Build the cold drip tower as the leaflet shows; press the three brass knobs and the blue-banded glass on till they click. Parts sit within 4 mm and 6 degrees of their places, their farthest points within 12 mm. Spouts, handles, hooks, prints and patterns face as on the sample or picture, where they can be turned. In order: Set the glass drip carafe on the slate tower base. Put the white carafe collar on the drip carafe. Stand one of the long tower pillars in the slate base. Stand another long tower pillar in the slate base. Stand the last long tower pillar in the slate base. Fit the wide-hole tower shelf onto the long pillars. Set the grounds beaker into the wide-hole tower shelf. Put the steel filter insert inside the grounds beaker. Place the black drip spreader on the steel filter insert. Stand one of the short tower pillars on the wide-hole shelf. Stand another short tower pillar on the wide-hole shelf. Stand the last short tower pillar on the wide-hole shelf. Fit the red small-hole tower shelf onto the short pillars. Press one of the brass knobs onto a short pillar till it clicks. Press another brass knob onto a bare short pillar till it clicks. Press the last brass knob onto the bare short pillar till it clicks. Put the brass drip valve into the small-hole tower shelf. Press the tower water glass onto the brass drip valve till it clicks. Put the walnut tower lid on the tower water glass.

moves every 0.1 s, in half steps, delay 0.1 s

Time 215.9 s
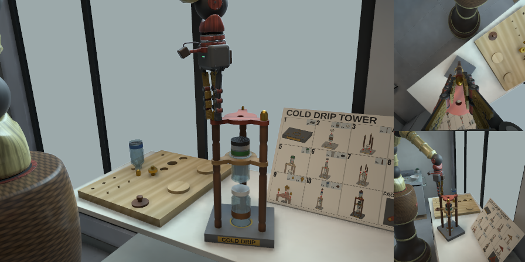C517 R510553469501600500463500593017e418435453

R494500499
hold
hold
R492500498500500500517
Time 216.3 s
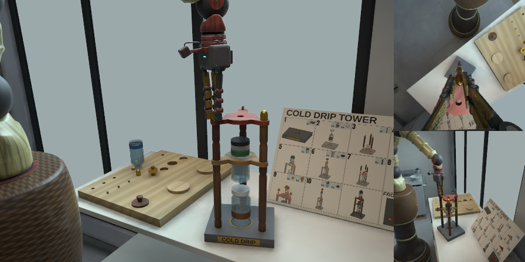C517 R510553469500600500463500593017e418435453

hold
hold
R496500501
hold
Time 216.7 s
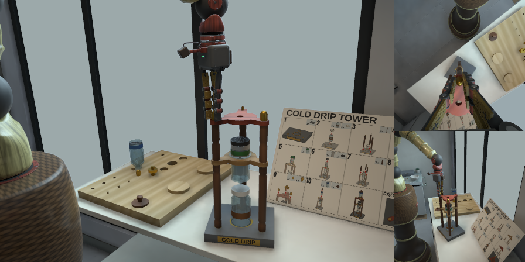C517 R510553468500600500463500593022e418435453

hold
hold
hold
hold
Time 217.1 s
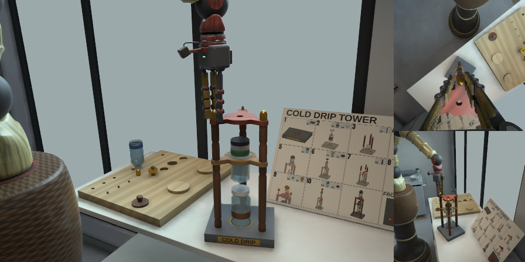C517 R510553468500600500463500593034e418435453

R496496501
R496488501
R496474501500498500500
R493460504500496500500
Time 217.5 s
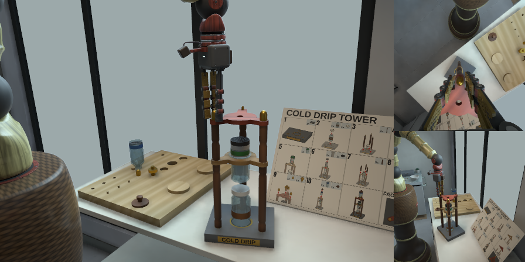C517 R510552469500600500463500593035e417434453

R487454511500494500500
R478458524500488500505
R469468538500480500500
R459484552500474500500
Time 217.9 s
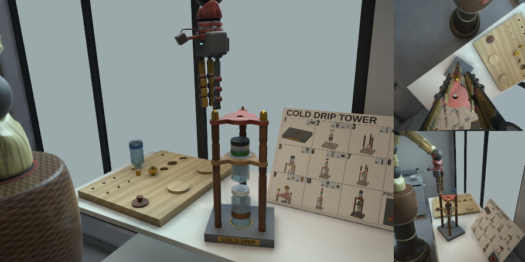C517 R506543474500600500453500589035e411431453

R451498563500470500500
R445514569500466500500
R444522573502464500500
R443530571502462500500
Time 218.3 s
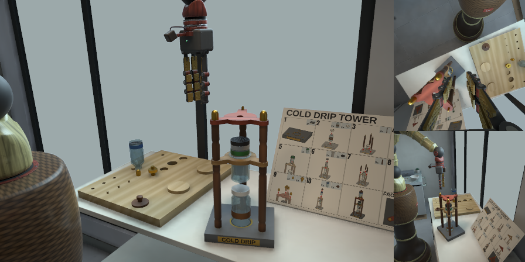C517 R497544487500600500436501576040e406430457

R445534569502462500500
R445538569502464500500
R447542570502464500500
R447544568502462500500
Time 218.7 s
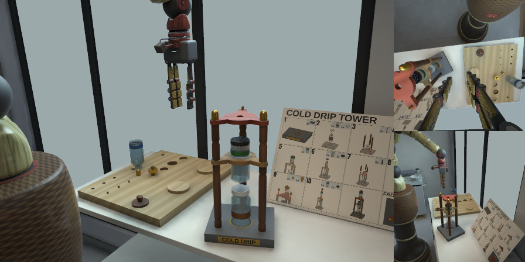C517 R485553503500600500417500555040e404431462

R447548568502462500500
R446550566502464500500
R446552566502464500500
R448554564502464500500
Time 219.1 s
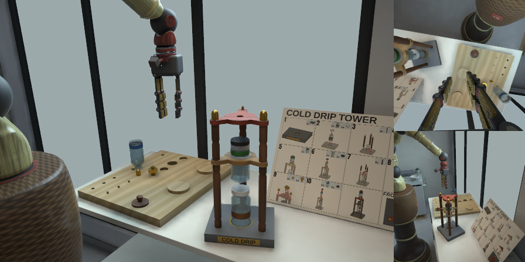C517 R474564518500600500404500530040e404434469

R450556564502464500500
R450556564502462500500
R450558564502462500500
R450560564502464500500
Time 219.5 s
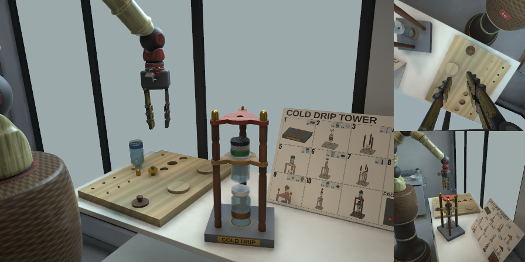C517 R463577533500600500400500501040e406439480

R451564563502464500500
R451566561502464500500
R453568561504462501500
R453570561504462501500
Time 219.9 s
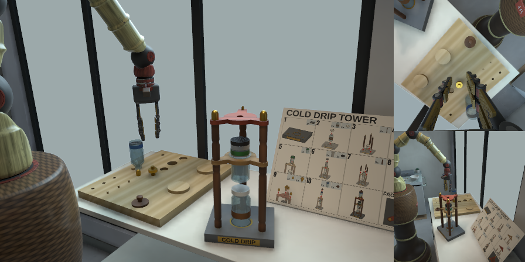C517 R452592547500600499404500474040e407447493

R453572561502464500500
R454572557502466500500
R456574556502466500500
R464572549504468501500
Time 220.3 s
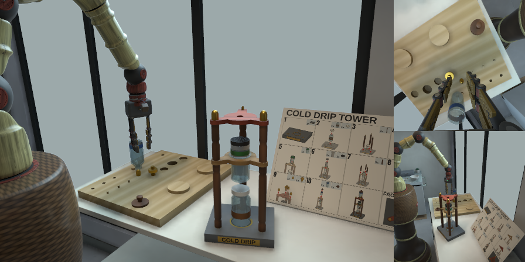C517 R441608561500600499414500448040e407458507

R471568538504474501500
R480556526502482500500
R489542514502490500500
R497526505502494499500
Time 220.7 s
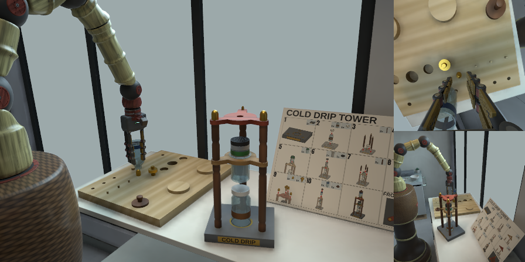C517 R435624570500600500425499434040e408468516

R498514500
R499502498502500500500
hold
hold
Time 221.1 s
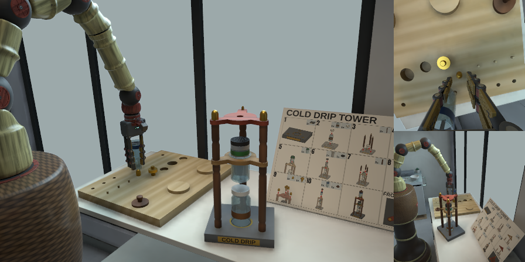C517 R435626570500600500426500433040e408469517

hold
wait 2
R503498497
R505498495
hold
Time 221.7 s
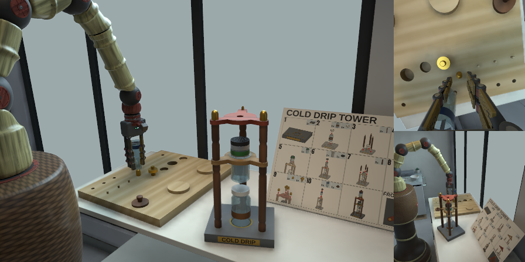C517 R435626570500600500426500433040e408469517

hold
R499496498
hold
R499500498
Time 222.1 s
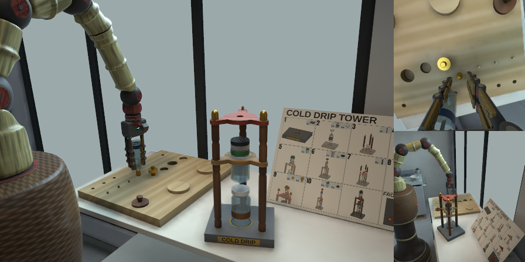C517 R436626570500600500426500433040e408469517

R499506498
R501516496
R501526496
R499530498
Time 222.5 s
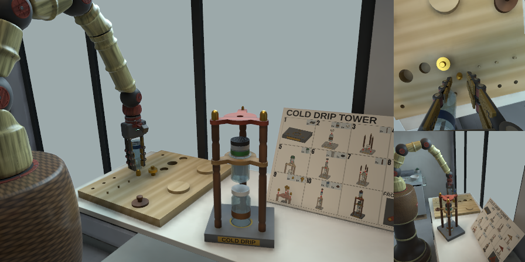C517 R436629570500600500426500433040e409472519

R499528498500500500471
R499520498
R500512498
hold
